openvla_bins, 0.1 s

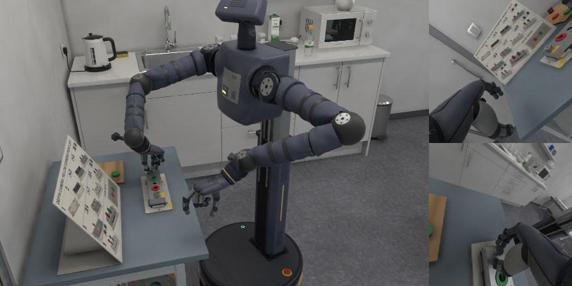R -255 103 1571, 2 88 48, 42 -44 79, 27, tips 15 26 124, 23 68 126, 6 68 125, -10 41 66, -22 39 59. L -46 216 1233, -23 95 23, 95 17 24, 66, tips 15 -6 125, 24 -87 125, 7 -87 125, -10 -40 66, -21 -39 59. Base. Camera 897, -2 -88 -48

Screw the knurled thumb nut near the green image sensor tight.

128 128 128 127 124 125 73 128 128 128 128 128 128 128 128 128 128 128 128 128 128 128 128 128 128 128 128 128 175 128 128 128 128 128 128 128 128 128 128 128 128 128 128 128 128 128 128
